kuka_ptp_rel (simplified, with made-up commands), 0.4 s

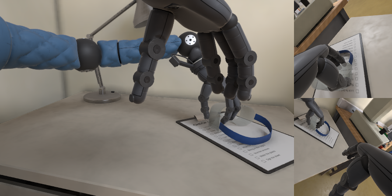R joints 141 2 -95 112 -91 85 -69, 425 75 200, 0 0 -100, 100 0 0, 96, tips 17 -13 122, 29 106 124, 6 107 125, -18 107 121. L joints 88 49 -67 72 99 -68 -39, 667 312 54, 0 0 -100, -56 83 0, 32, tips 18 -22 124, 26 -70 124, 6 -71 124, -15 -72 121. Torso joints 206. Camera 295 -149 257, 33 91 -26, 94 -34 1

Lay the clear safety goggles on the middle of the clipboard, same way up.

L: PTP_REL {A1 -0.04, A2 0.07, A3 0.01, A4 -0.03, A5 0.05, A6 0.01, A7 -0.11}
L: GRIP(43.7)
L: SET_thumb({thumb_x -1.5, thumb_y 23.1, thumb_z 3.6})
L: SET_index({index_x 0.2, index_y -14.8, index_z 2.2})
L: SET_middle({middle_x 0.0, middle_y -12.2, middle_z 1.9})
L: SET_ring({ring_x -0.1, ring_y -9.0, ring_z 0.6})
